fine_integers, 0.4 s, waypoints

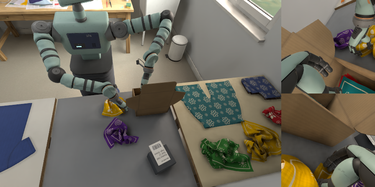R 459 206 800, 0 0 -100, 62 78 0, 27, tips 12 20 105, 18 59 105, 3 60 105. L 405 350 952, 0 0 -100, -94 34 0, 35, tips 13 -16 104, 18 -63 105, 3 -63 105. Base. Camera 988 191 1704, -58 14 -80, 16 99 6
45856,20620,79954,-10351,-29615,28,2736,1233,1952,10455,1768,5928,10519,349,5968,10511,40547,34973,95178,-18028,25716,7,3473,1291,-1557,10432,1804,-6273,10506,328,-6306,10487,0,0,0

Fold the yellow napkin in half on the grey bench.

45898,20670,79101,-10365,-29624,19,2769,1244,1870,10500,1765,5956,10575,353,5935,10521,40543,34975,95178,-18025,25714,14,3482,1303,-1531,10433,1801,-6280,10503,331,-6313,10483,1,-10,-2
